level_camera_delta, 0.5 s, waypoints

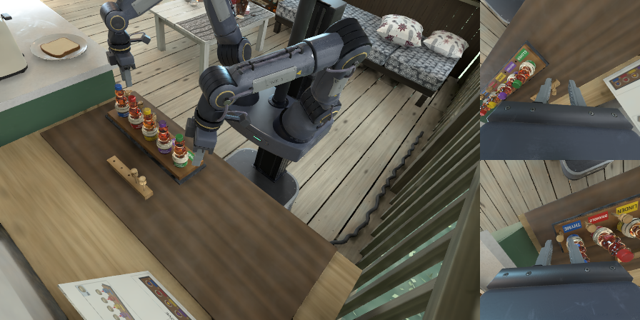R -327 646 887, 0 100 0, 56 0 -83, 31. L -39 577 499, -18 98 -1, 7 0 -100, 34. Base. Camera 1577, 10 75 65, 99 -13 0

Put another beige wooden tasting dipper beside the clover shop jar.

R536431534500501500529 L388539502499500502500
